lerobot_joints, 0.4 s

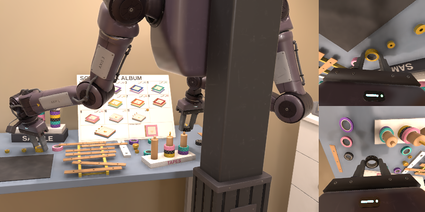R joints -22 13 -19 124 -7 -84 21, 362 -131 105, 26 4 -97, -15 99 0, 40. L joints 29 5 46 54 -14 -80 -82, 553 417 17, 21 -27 -94, 79 61 0, 40. Torso joints 831. Base. Camera -691 471 472, 89 -40 -23, -41 -91 4
{"right_j1.pos": -21.9, "right_j2.pos": 12.9, "right_j3.pos": -18.6, "right_j4.pos": 123.8, "right_j5.pos": -6.6, "right_j6.pos": -84.1, "right_j7.pos": 20.8, "right_grip.pos": 36, "left_j1.pos": 28.9, "left_j2.pos": 4.9, "left_j3.pos": 46.4, "left_j4.pos": 54.3, "left_j5.pos": -14.4, "left_j6.pos": -79.9, "left_j7.pos": -81.8, "left_grip.pos": 37, "t1.pos": 830.9, "forward.pos": 0.0, "left.pos": 0.0, "turn_left.pos": 0.0}

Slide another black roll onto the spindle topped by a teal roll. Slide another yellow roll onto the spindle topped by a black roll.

{"right_j1.pos": -20.4, "right_j2.pos": 25.9, "right_j3.pos": -34.1, "right_j4.pos": 133.2, "right_j5.pos": -3.1, "right_j6.pos": -89.0, "right_j7.pos": 36.7, "right_grip.pos": 33, "left_j1.pos": 29.0, "left_j2.pos": 4.9, "left_j3.pos": 46.3, "left_j4.pos": 54.2, "left_j5.pos": -14.4, "left_j6.pos": -79.8, "left_j7.pos": -81.8, "left_grip.pos": 32, "t1.pos": 830.9, "forward.pos": 0.0, "left.pos": 0.0, "turn_left.pos": 0.0}
